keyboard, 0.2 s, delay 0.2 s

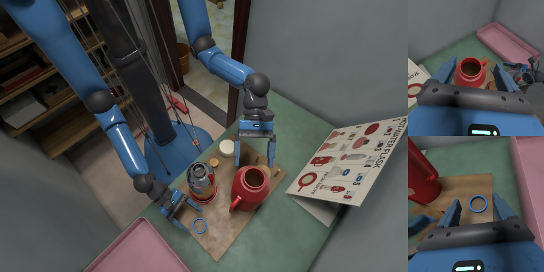R -90 783 104, 68 57 -46, -56 0 -83, 72. L 112 553 228, -7 53 -85, -100 0 8, 86. Base. Camera 867, -5 86 50, 100 6 0

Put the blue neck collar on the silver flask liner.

L> s1
